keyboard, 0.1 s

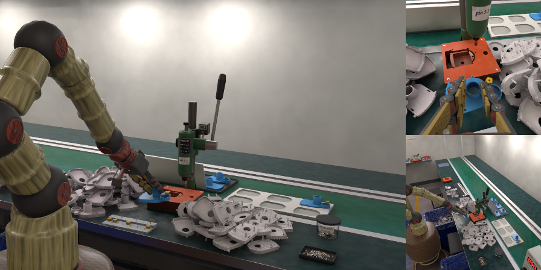R -146 485 1493, 43 70 58, 83 -5 -55, 27. Base. Camera 596, 1 20 98, 100 -3 0

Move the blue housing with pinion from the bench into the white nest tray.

> d17 r18 s3 i2 e4 l4 x11
